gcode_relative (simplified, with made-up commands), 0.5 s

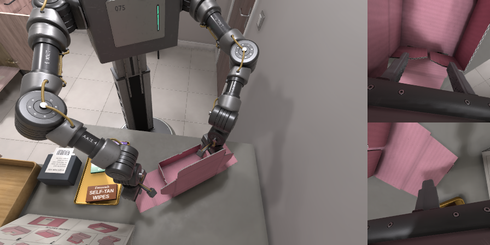R 581 -225 57, 2 7 -100, 70 -71 -3, 0. L 587 114 78, 0 0 -100, -100 2 0, 76. Base. Camera 832 -240 874, -47 35 -81, 49 87 9

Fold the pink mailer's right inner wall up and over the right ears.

T1 G91 G1 X2.7 Y-42.0 Z-18.0 A-4.5 B1.9 C-31.4 S0.0
T2 G91 G1 X0.0 Y0.0 Z0.0 A0.0 B0.0 C0.0 S76.1
